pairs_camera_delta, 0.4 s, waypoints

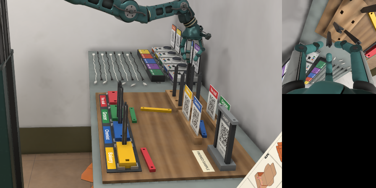R 227 -166 1659, -5 93 36, -98 2 -19, 37, tips 0 -27 152, 23 13 152, -23 14 152. Base. Camera 633, 5 -93 -36

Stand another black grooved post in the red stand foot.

position x=-5 y=+89 z=+34 rotation rx=+0.1 ry=+0.1 rz=-0.1 grip=-1 thumb thumb_x=+0 thumb_y=+1 thumb_z=+0 index index_x=+0 index_y=+0 index_z=+0 middle middle_x=-1 middle_y=+0 middle_z=+0 | base forward=+0 left=+0 turn_left=+0.0
